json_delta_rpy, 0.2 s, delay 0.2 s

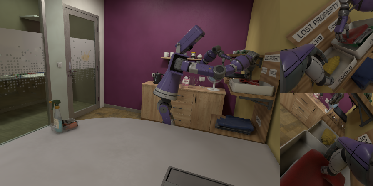R 598 -132 443, 13 -4 -99, 23 97 -1, 24, tips 14 27 125, 21 66 126, 4 66 125, -13 66 122. L 502 112 528, 15 -10 -98, -82 54 -18, 47, tips 15 -16 124, 21 -78 125, 4 -78 125, -12 -78 122. Base. Camera -84 -1711 617, -15 96 -22, 99 17 4

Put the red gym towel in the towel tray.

{"right": {"position": {"x": 0.4, "y": 2.2, "z": 0.5}, "rotation": {"roll": 1.4, "pitch": -0.2, "yaw": 0.0}, "grip": 0.34, "thumb": {"thumb_x": -0.3, "thumb_y": -2.4, "thumb_z": -0.1}, "index": {"index_x": 0.0, "index_y": 2.8, "index_z": -0.1}, "middle": {"middle_x": 0.0, "middle_y": 1.4, "middle_z": 0.0}, "ring": {"ring_x": 0.0, "ring_y": 1.6, "ring_z": 0.0}}}
